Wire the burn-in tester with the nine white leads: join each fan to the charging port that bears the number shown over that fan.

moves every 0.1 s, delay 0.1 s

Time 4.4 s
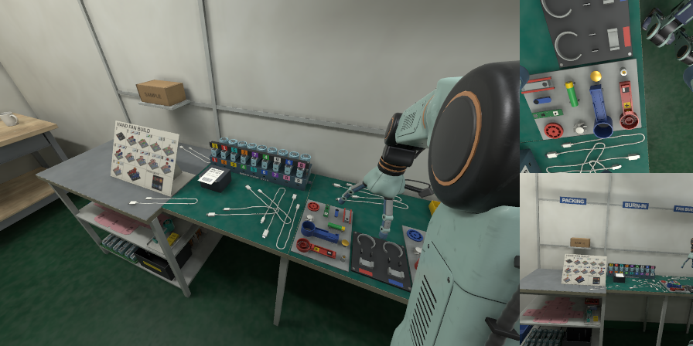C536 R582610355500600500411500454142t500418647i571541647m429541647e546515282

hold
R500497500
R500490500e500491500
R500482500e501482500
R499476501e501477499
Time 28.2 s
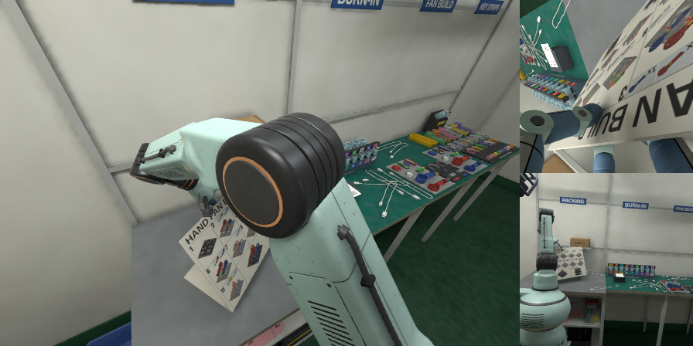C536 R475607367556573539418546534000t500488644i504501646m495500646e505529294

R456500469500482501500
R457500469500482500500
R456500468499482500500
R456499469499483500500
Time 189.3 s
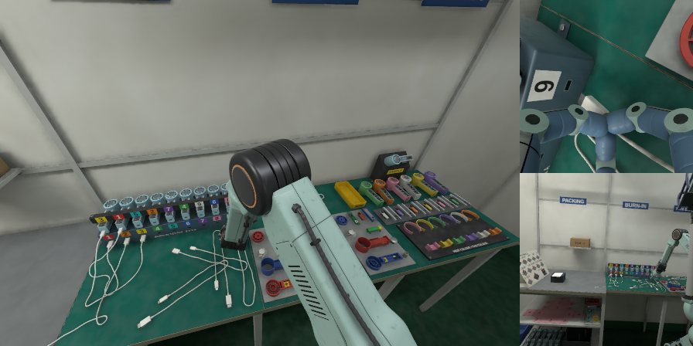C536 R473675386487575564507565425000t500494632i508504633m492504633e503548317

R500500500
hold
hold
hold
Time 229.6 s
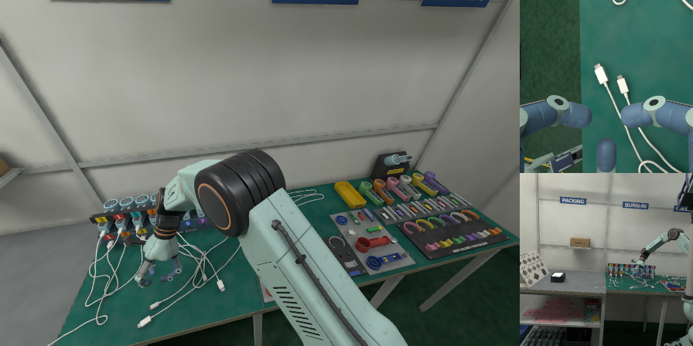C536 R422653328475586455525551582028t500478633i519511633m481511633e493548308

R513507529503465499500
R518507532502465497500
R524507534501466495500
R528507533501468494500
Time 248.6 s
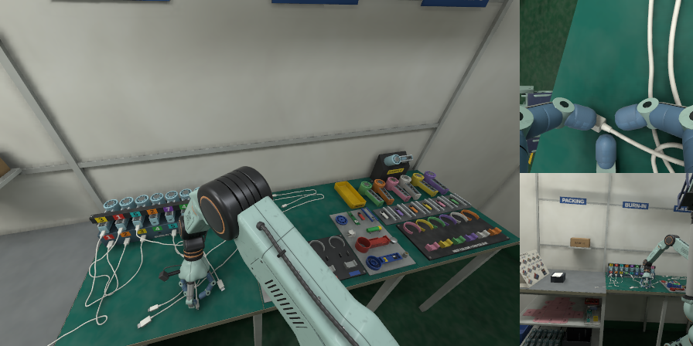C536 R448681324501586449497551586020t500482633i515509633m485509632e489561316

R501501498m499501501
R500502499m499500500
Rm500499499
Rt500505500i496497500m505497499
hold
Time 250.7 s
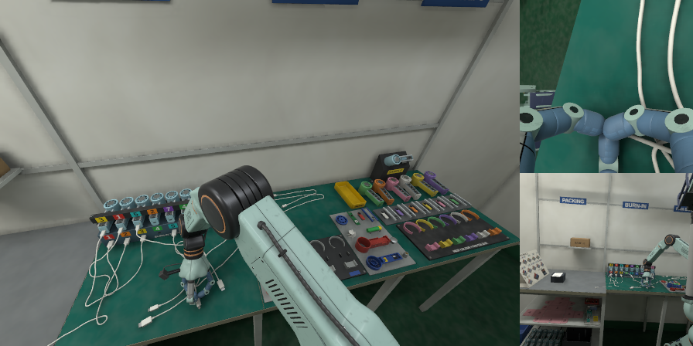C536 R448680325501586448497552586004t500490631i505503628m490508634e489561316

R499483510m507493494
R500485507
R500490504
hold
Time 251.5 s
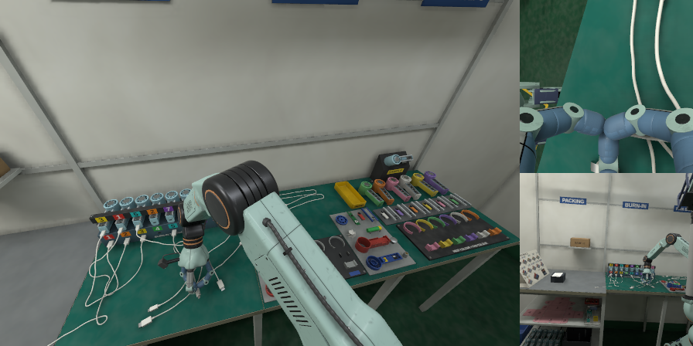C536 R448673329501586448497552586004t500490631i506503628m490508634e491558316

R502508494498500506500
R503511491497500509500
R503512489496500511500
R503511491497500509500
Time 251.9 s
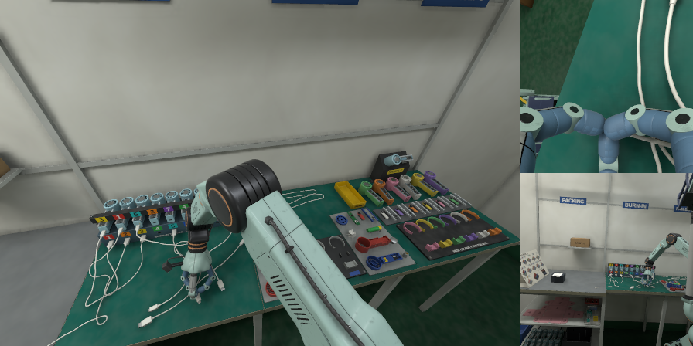C536 R449676326492584446492554584004t500490631i506503628m490508634e493558317

R502508494498500506500
R501504497499500504500
hold
hold
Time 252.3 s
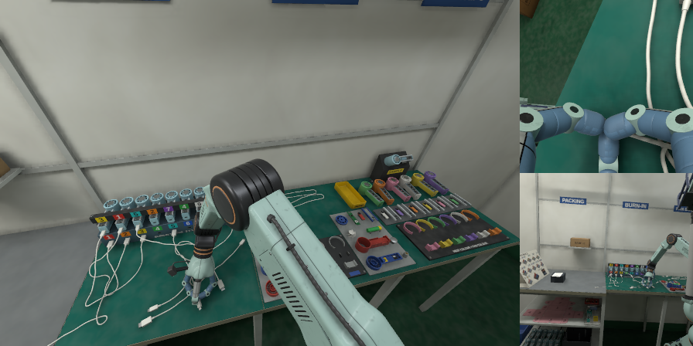C536 R449679323485581443487555582004t500490631i506503628m490508634e494559319

hold
Rt500502499m506495495
Rt500501500m502498499
Rt500499500i501501500m499501500
Rt500497500i503502500m497502500
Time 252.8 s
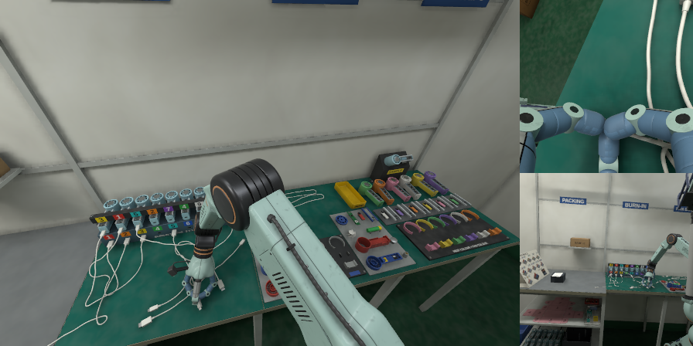C536 R449679323485581443487555582004t500490631i506503628m490508634e494559319

Rt500494500i505503500m495503500
Rt500484501i515508502m486507499
Rt500485501i515508503m488505499
Ri512507504
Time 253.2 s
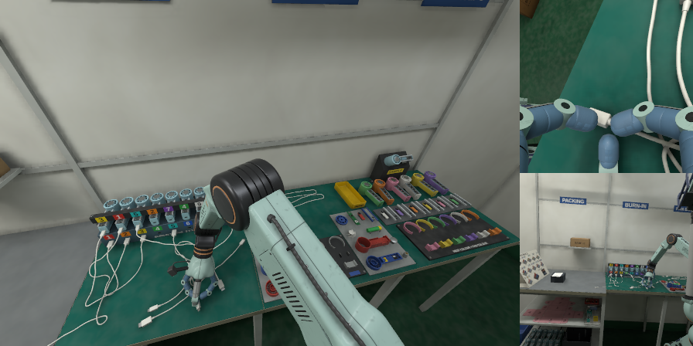C536 R449679323485581443487555582023t500479632i514508629m483512633e494559319

Ri507504502m493502499
Rm494502500
hold
hold
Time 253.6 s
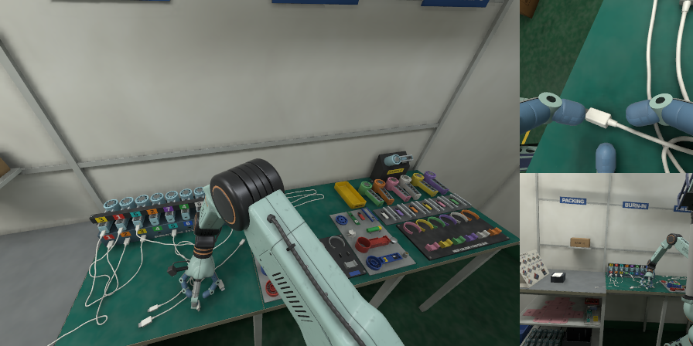C536 R449679323486581444487555583039t500472632i524514632m476513631e494559319

hold
Rm497502501
R500500500500500500500m497503502
R500498499504501500500
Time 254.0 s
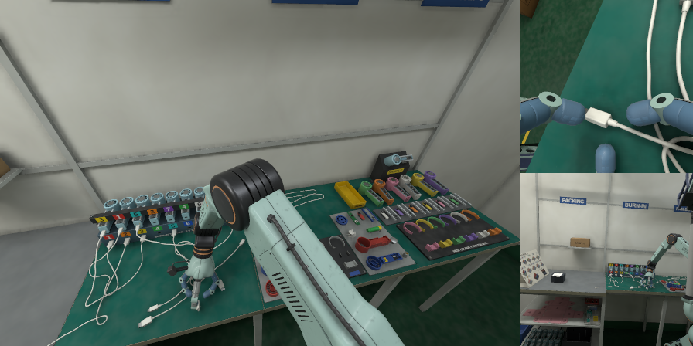C536 R449679323486581444487555583040t500472632i524514632m475513631e494559319

R500496499509502500500
R500495499511502501500m500501501
R500495499510502501500m502499499
R500496499506502500500m503498499
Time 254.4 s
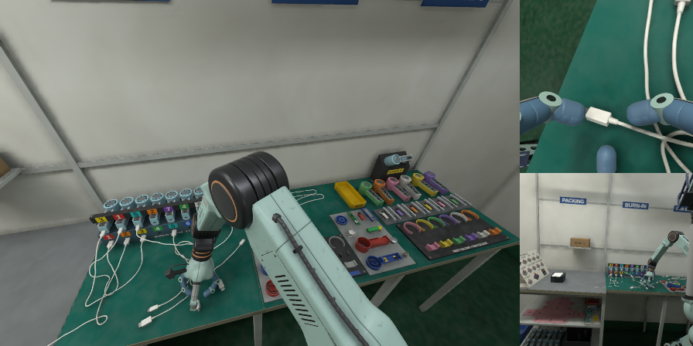C536 R449677323484588455489544589042t500472632i524514632m473516633e495553315

hold
R500494500501500500500i500500501
R500489500500499500500t500505500i496498500m504497500
R498484503499495498500
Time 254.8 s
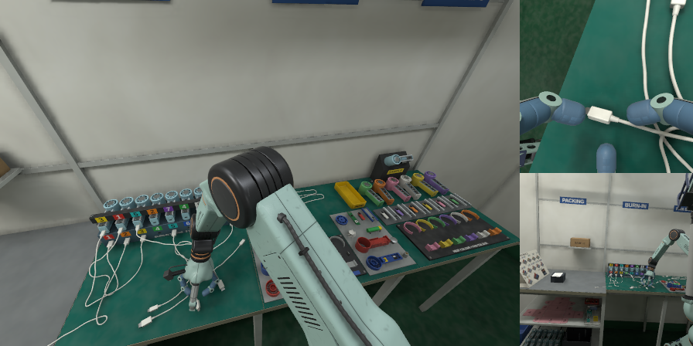C536 R449675323484589459490540591040t500472632i524514632m476514632e496549312

R495482507498491495500i496498500m504498500
R492483511498487492500t500501499i497498498m503498498
R491485513497484490500t500508496i488493493m512493493
R491487513497483490500t500501499i496497498m505497498
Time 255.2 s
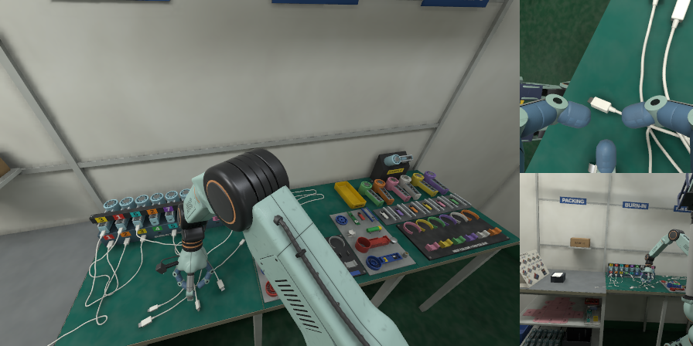C536 R447668326498589455480544587029t500477632i519511631m480511632e494550311

R492490512497485491500t500508496i489494494m512494494
R494493508498488493500t500497503i506503504m495503504
R496495505499492495500
R498497503
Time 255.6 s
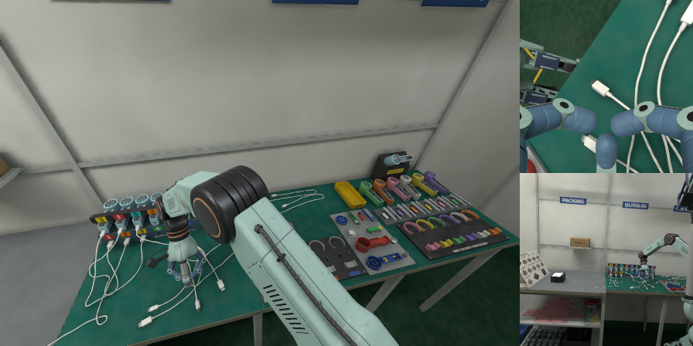C536 R445663331518586453468551580017t500481631i513508629m487508629e488559313

R500500501500499499500
R500500500i501501501
hold
hold
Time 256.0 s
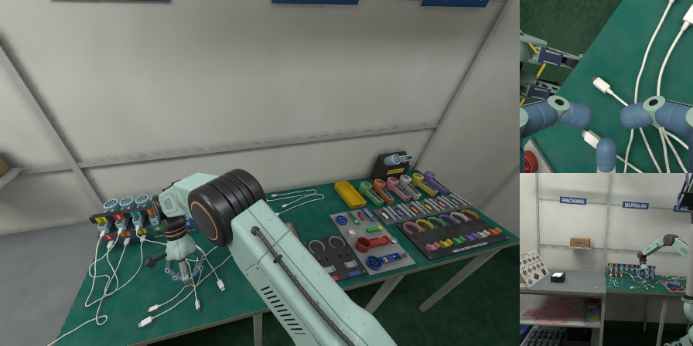C536 R444663331520586453467551579028t500478633i519511632m481511632e486561313

hold
hold
hold
hold
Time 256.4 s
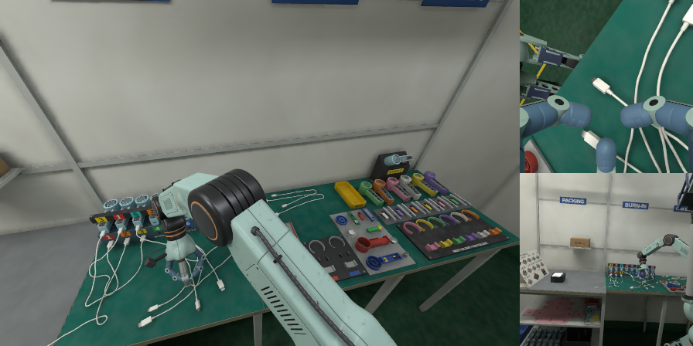C536 R444663331520586453468551580028t500478633i519511633m481511632e486561313

R501504498t500504500i497498500m503498500
R503509495499499500500t500506497i493496496m507496496
R505515491499498500500t500503500i497498500m503499500
R506520489500498500500t500506496i492495495m508496495
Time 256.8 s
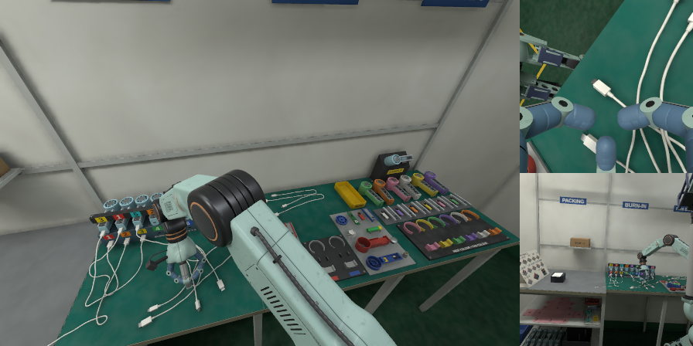C536 R445666330521585452467552579019t500482632i515509631m485509631e486561313

R506524487500498500500t500498501i501501502m499501502
R507526487500498501500t500504498i494496497m506496497
R506523490500498501500t500497502i504502503m496502503
R504519493i503502502
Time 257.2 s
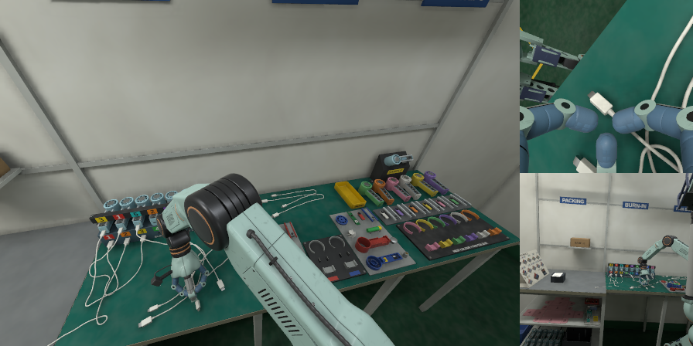C536 R448676324522586453464552578012t500484631i512507630m489507630e484563313

R502515496
R501510498t500499501
R500504499
hold
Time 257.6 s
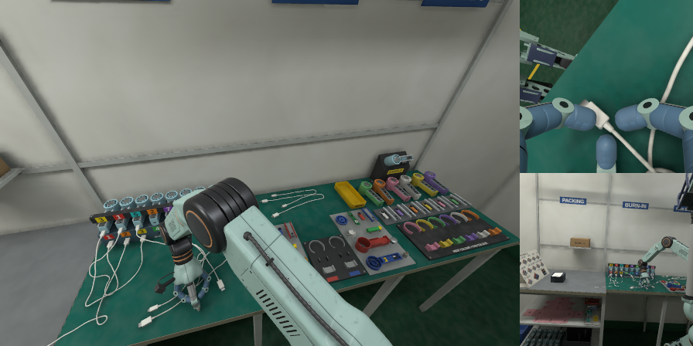C536 R449681323522586453463552577020t500482632i515508632m485509632e483566313

hold
R501500499
R501499498t500500501i501501501
R501500498
R500502499
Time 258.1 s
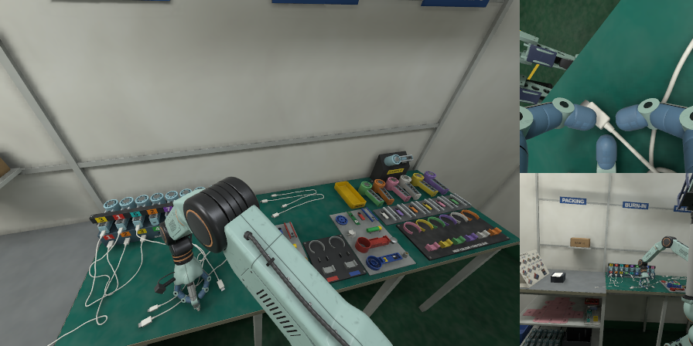C536 R449681323521586453463551578020t500482633i515509632m484509632e483565313

R500502500
hold
Rt500505499i496498500m504498500
hold
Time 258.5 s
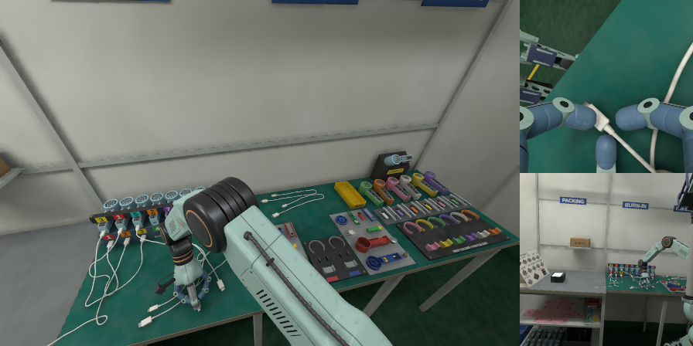C536 R449681322521586453463551578020t500482633i515509632m484509632e483565313

Rt500505500i496498500m504498500
Rt500504500i495498500m504498500
Rt500498500i496498500m499500500
Ri496498500m499501500
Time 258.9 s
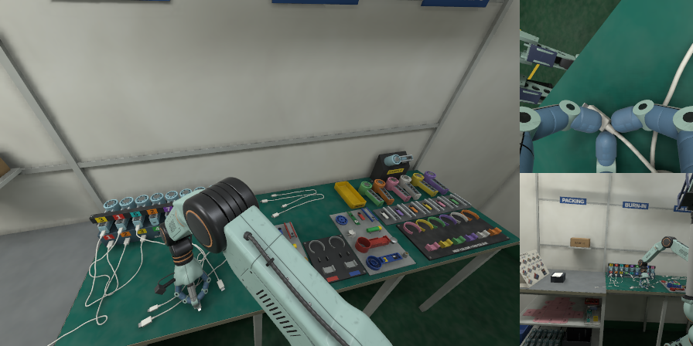C536 R449682322522586453463551578011t500487633i511507633m488507633e483565313

Ri496497500
Ri496497500
Ri495497499
Rt500503499i497499497m503499498
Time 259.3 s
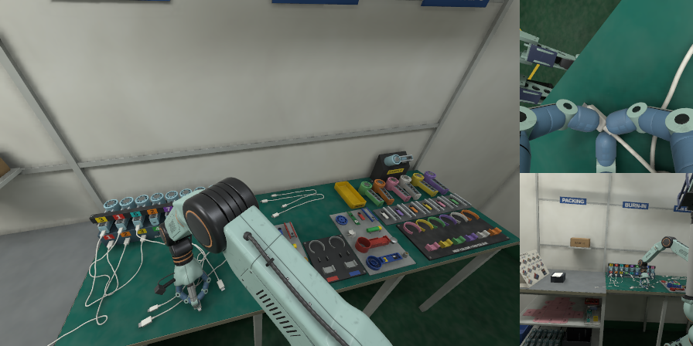C536 R449682322522586453463552578009t500484632i507504633m487507632e483565313

Rt500505498i495498495m507497496
Rt500508496i493496493m510495494
hold
hold
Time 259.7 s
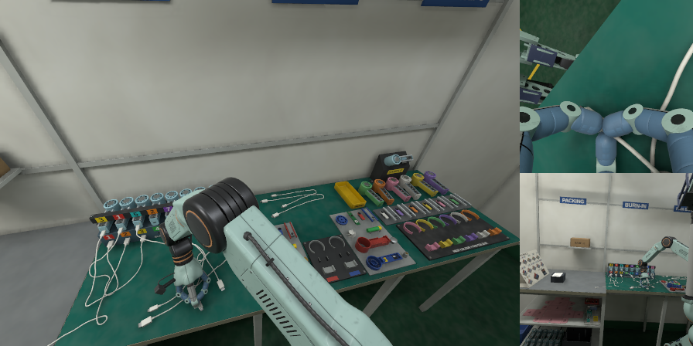C536 R449682322522586453463552577004t500488631i505502631m489506631e483565313

Ri492497494m508495495
hold
R500499500
hold
R500498500
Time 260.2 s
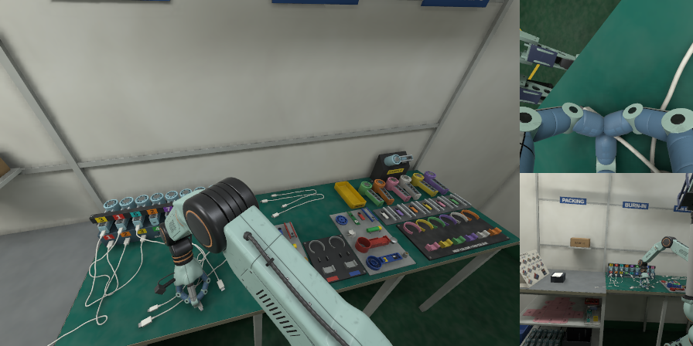C536 R449681322522586453463552577002t500490630i505502631m490506631e483565313

R499497503t500503499i493497495m507497496
R497494507
R496488509
R495483510i492497495m508496495
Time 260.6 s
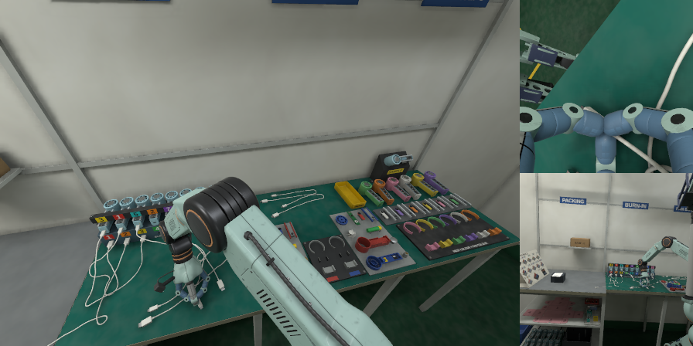C536 R448680324522586453463552577002t500490630i506502632m490505632e483565313

R496484508
R498488505
R499493502t500504499i491497494
hold
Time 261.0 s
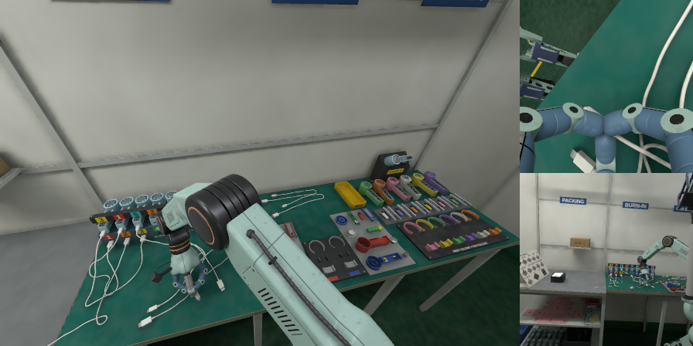C536 R447673327522586453463552577002t500490630i505502632m490505632e484563313

hold
hold
Rt500504498i491496493m509495494
hold
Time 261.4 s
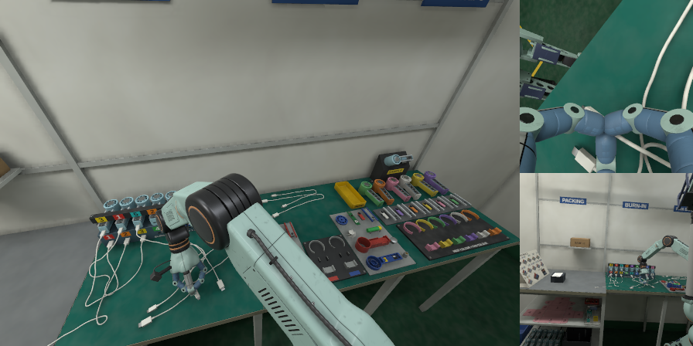C536 R447673327522586453463552577002t500490631i505502633m490506632e484563313

R500494501500499500500i490495492
R500486502501496501500t500505497m510495493
R499482503502491502500
R499483504503485503500
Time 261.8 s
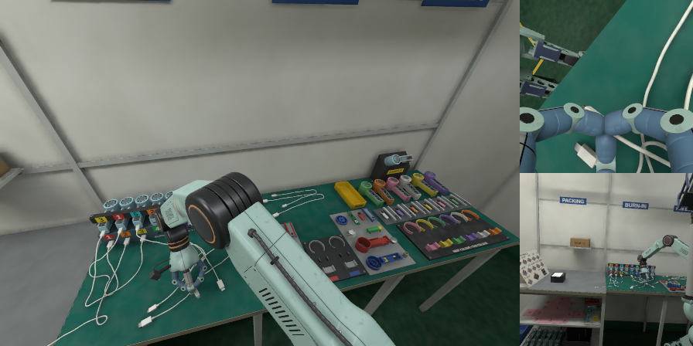C536 R447670328522586454461551577002t500490631i505502633m490505632e485561312

R497485507505479504500
R496487510506473504500
R495489512507470504500
R493492512506469504500
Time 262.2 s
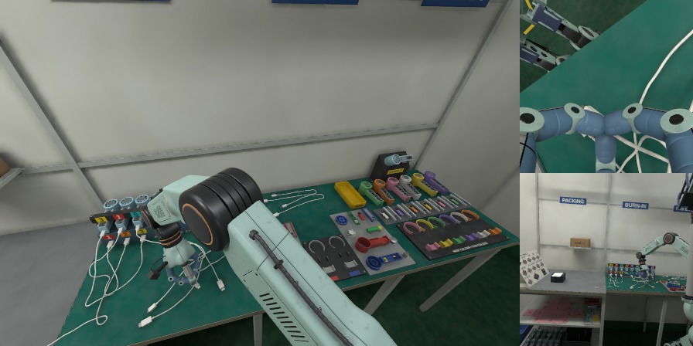C536 R446663331529590468437543564001t500491631i505502633m490505632e485557308

R492493513506469503500
R490493515506469503500
R488493516506468502500
R487493516506468500500
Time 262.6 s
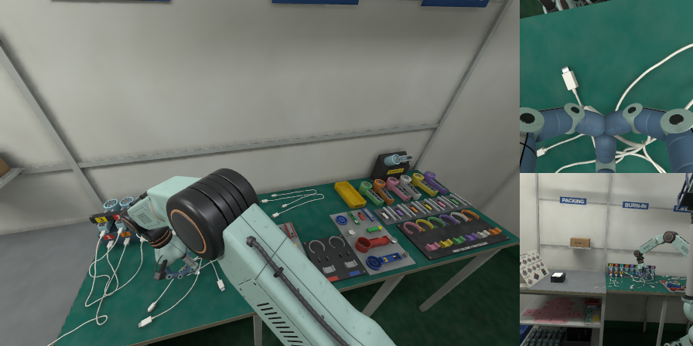C536 R443660338534594491412535532001t500491631i505502633m490505632e483554303

R487494517506469499500
R487495519505469498500
R487496521505468497500
R486498521506468496500
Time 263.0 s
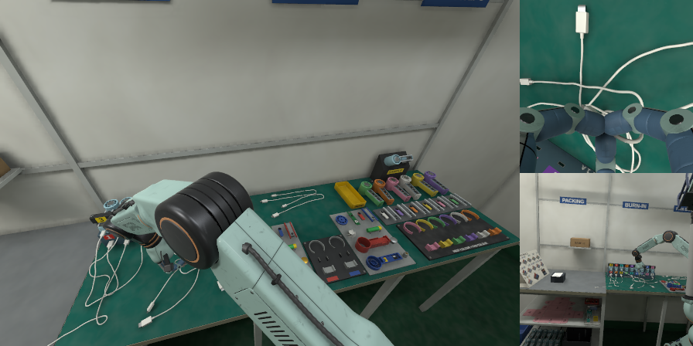C536 R437657346533593515407535490001t500491631i505502633m490505632e481553300

R487498521506469495500
R487499522507470493500
R487499521507470492500
R486500520506470491500
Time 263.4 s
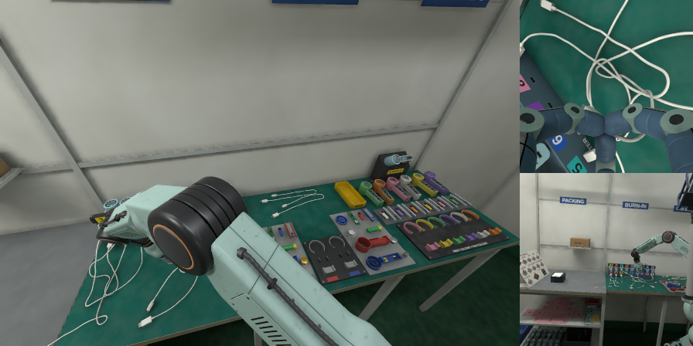C536 R431656356528589537424544452001t500491631i505502633m490505632e479554298

R486500518506470491500
R485501518506470490500
R484501518506471489500
R482502519506472489500
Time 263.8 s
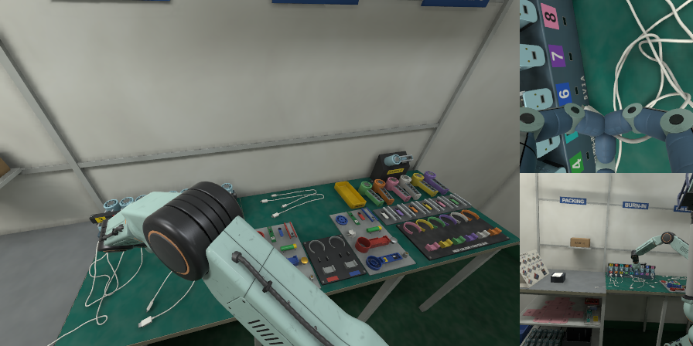C536 R424656365519581555460558429001t500491631i505502633m490505632e477556298

R482503520506475490500
R483505522505479491500
R487504521504485494500
R493504518502492497500
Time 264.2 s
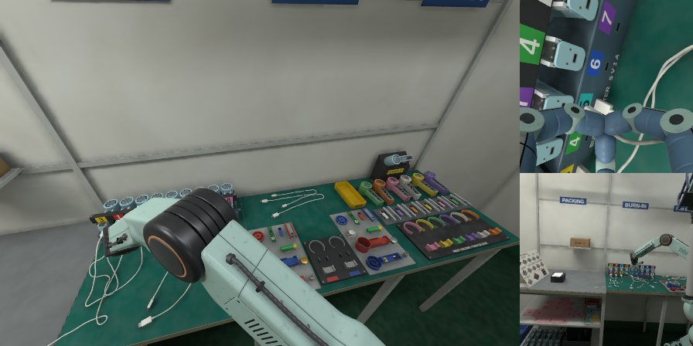C536 R417658374508575566498567425001t500491631i505502633m490505632e475561300

R497502511
R499501504
hold
hold
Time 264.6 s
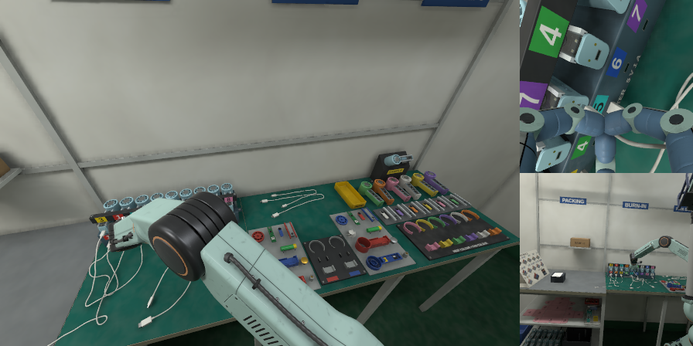C536 R414659379505573568505568427001t500491631i505502633m490505632e475564301

hold
hold
hold
R499501502500499502500
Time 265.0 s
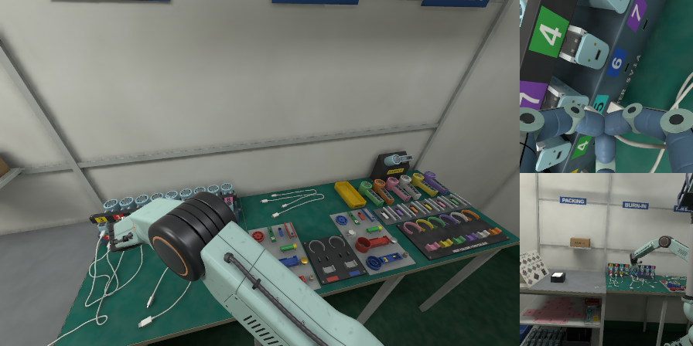C536 R414659379505573568505568427001t500491631i505502633m490505632e475564301

R498502503499498503500
R498502503499498503500
R498501502499498503500
R498501501
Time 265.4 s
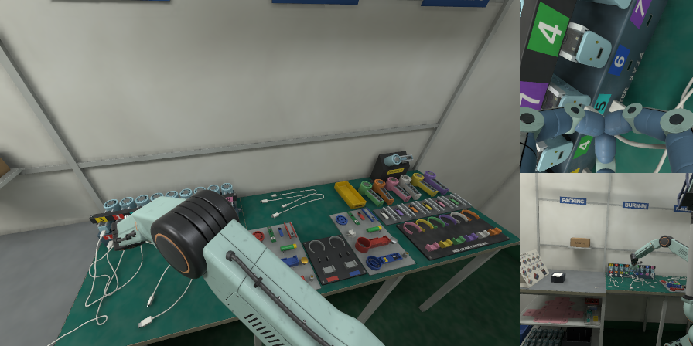C536 R414659380501574567504567426001t500491631i505502633m490505632e476564302

hold
R500500500
hold
hold
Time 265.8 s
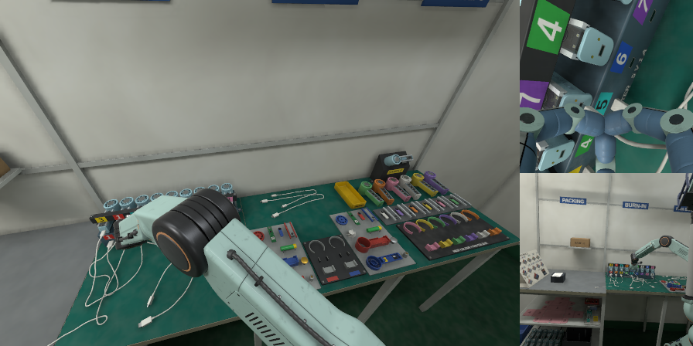C536 R413659381499574567504567426001t500491631i505502633m490505632e476563303

R499501501499500501500
hold
R498502502
R498502502
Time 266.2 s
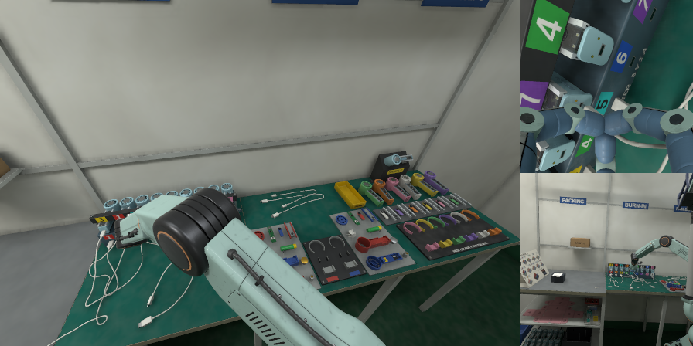C536 R413660381499575566503566425001t500491631i505502633m490505632e476563303

R499501503
R499501504
R499501505
R499500505
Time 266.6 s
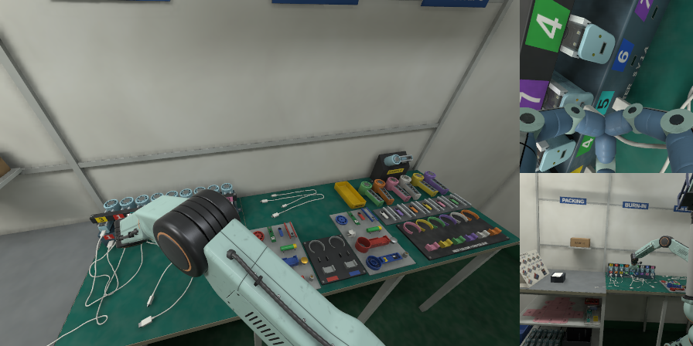C536 R412660382499575566503566425001t500491631i505502633m490505632e476564303

R500500506
R500500507
hold
hold
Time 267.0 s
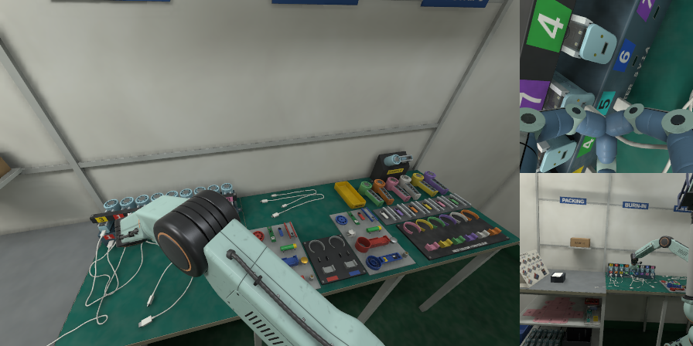C536 R412660382499575566503566425001t500492630i506503632m490506632e476565304

hold
hold
hold
hold
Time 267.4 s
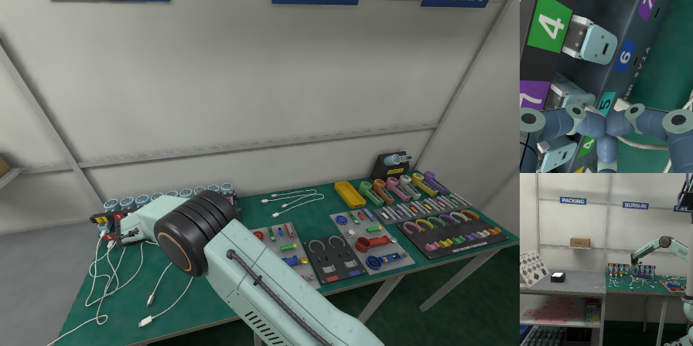C536 R412660382499575566503566425001t500492630i506503633m490507632e476565304

hold
R499500507
hold
R499501508
hold
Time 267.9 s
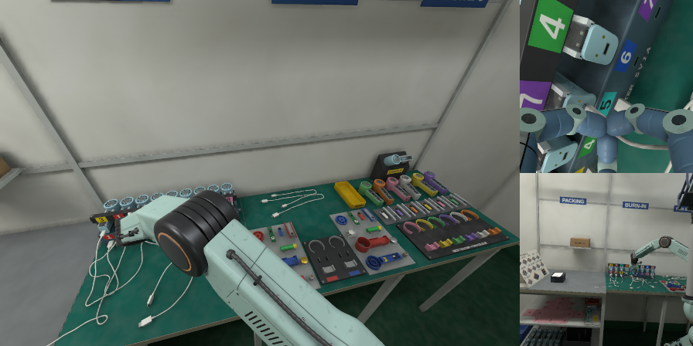C536 R412660383499575566503566425002t500492630i506504632m490507632e475565304

R499500508
hold
hold
R499500510t500504498i487492491m511492492
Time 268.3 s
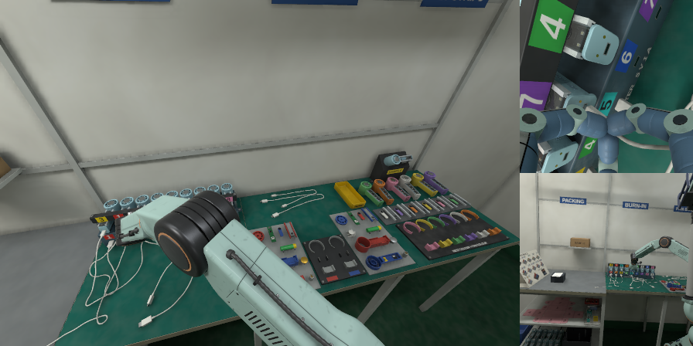C536 R412660383499575566503566425002t500493630i506504632m491507632e475565304

R498500512t500506496i484490488m513490490
R498501513m514490489
R498501514
hold
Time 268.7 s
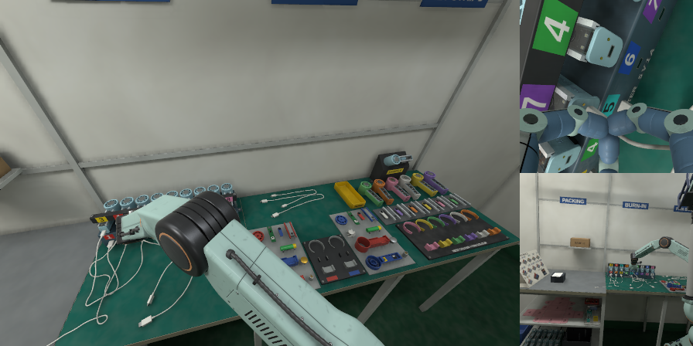C536 R412660384499575566503566425001t500494630i507505632m491508632e475566305

hold
R498502509
R499502506
R500502504
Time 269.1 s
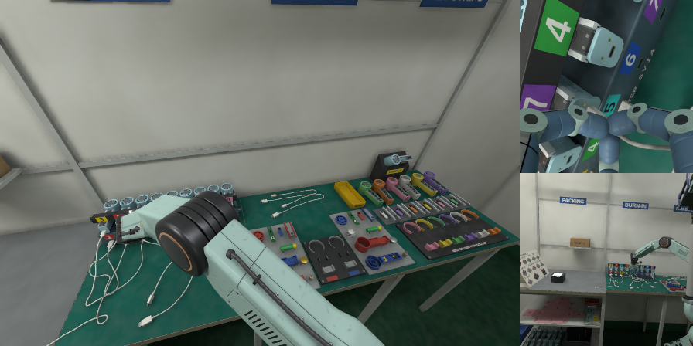C536 R412660384499575566503566425001t500494630i507505632m492508632e475566305

R500502502
R501502501
R501501500
Rt500507495
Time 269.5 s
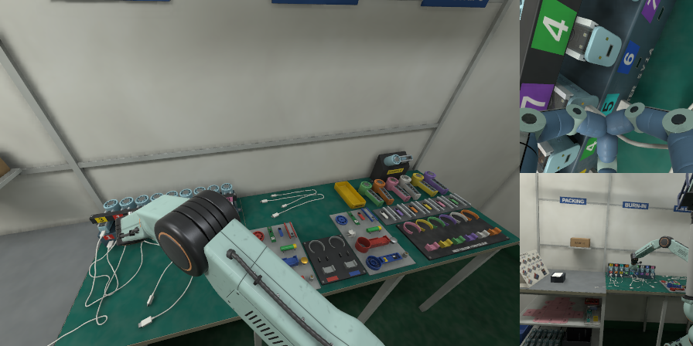C536 R412660383498575566503566425001t500492630i506503633m491506632e476565304

Ri483492487
hold
hold
hold
hold
